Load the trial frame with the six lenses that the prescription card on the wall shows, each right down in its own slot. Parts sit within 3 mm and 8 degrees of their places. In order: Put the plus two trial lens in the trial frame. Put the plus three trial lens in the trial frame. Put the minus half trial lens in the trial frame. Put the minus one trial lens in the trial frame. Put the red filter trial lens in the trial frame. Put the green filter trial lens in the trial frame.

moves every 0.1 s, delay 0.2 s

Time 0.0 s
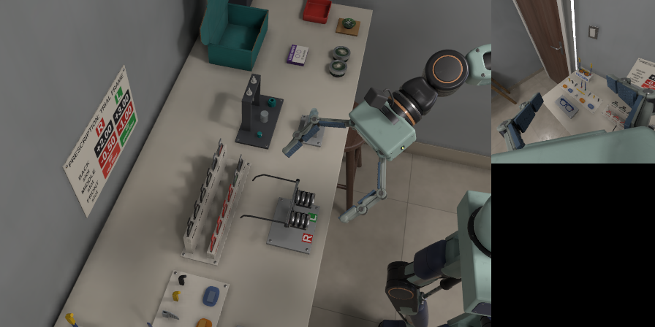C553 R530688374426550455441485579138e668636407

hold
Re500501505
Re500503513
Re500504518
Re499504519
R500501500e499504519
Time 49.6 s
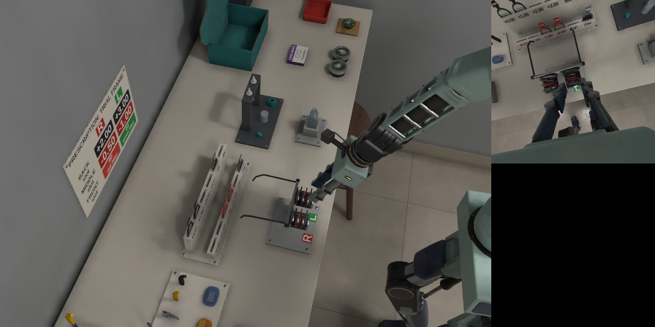C553 R548776433461591511526500597033e614636397

R511471497
R513473496
R512477497
R510484499
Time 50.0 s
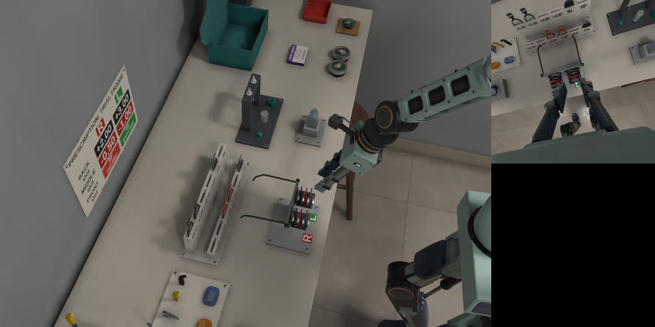C553 R552763432461592510525500597033e631632394

R505491500
hold
hold
R500500500
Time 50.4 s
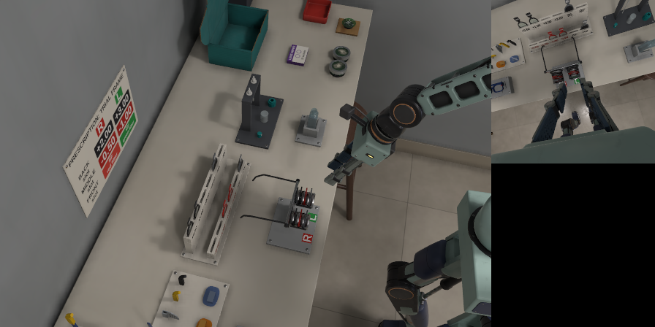C553 R555756432461592510526500597033e640631397

hold
hold
hold
hold
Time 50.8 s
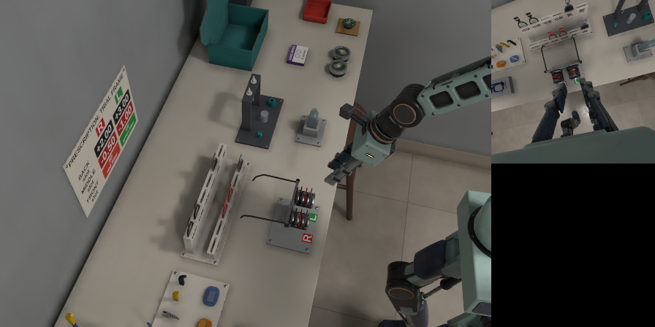C553 R555756432462592510526500597033e640631397

hold
hold
hold
hold
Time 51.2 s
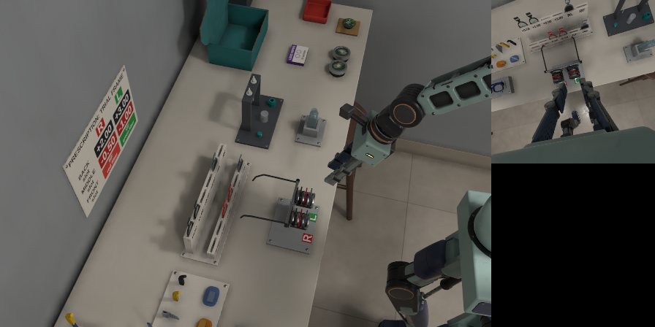C553 R555756432462592510526500597033e640631397

hold
hold
hold
hold
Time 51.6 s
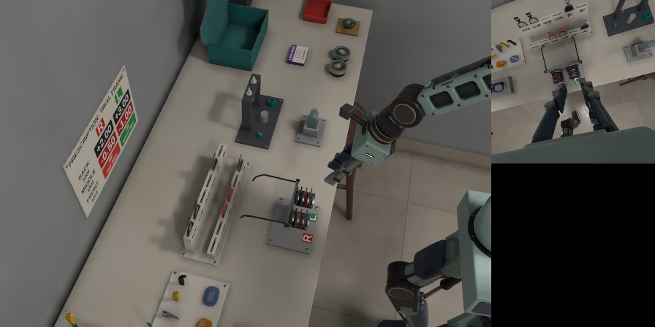C553 R555756432462592510526500597033e640631397

done
